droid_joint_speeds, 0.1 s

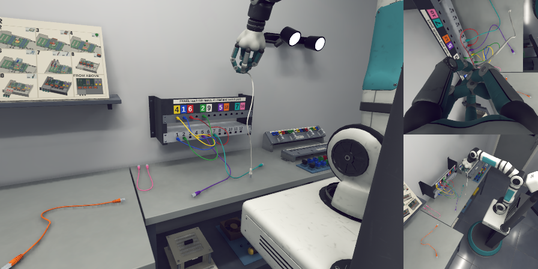R joints 6 -5 97 0 65 -110, 570 -54 1324, 40 -5 -91, -22 96 -15, 6, tips 0 -8 142, -14 5 115, 6 8 138, -8 13 141, 20 8 90. Torso joints 703. Base. Camera -144 447 1308, 87 -40 -27, -41 -91 2

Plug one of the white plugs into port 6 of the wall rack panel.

[0.00, 0.00, 0.00, 0.00, 0.00, 0.00, 1.00, 0.000, 0.000, 0.000, 0.000, 0.000, 0.000, 0.000, 0.000, 0.000, 0.000, 0.000, 0.000, 0.000, 0.000, 0.000, 0.000, 0.000, 0.000, 0.00]
